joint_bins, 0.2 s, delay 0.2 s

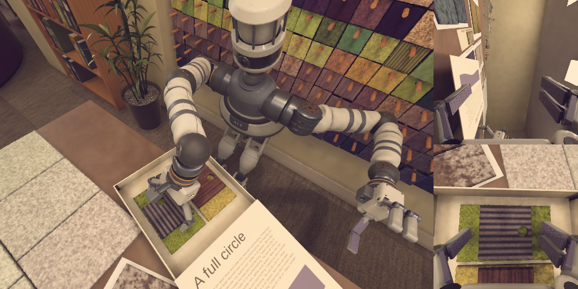R joints 137 -15 74 40 103 89 63, 548 47 68, 36 -13 -93, -21 -98 5, 119. L joints -67 49 -84 133 148 0 39, 365 471 177, 99 -3 12, -12 5 99, 120. Torso joints 390. Camera 637 226 609, -52 -30 -80, -58 81 7

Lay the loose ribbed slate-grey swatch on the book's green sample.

135 129 131 127 131 134 126 255 128 128 128 128 128 128 128 255 128
